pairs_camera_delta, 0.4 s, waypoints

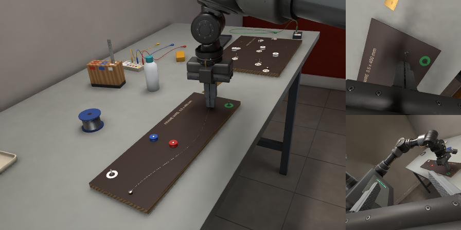R 513 -385 699, -76 45 -48, -53 1 85, 110. L 104 -36 827, 10 85 52, 92 12 -36, 1. Base. Camera 1253, -9 -85 -51

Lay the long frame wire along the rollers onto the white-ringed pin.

R: position x=+0 y=+0 z=+1 | L: position x=-60 y=-8 z=+25 rotation rx=-2.3 ry=-17.6 rz=-10.4 grip=+3 | base forward=+0 left=+0 turn_left=+0.0
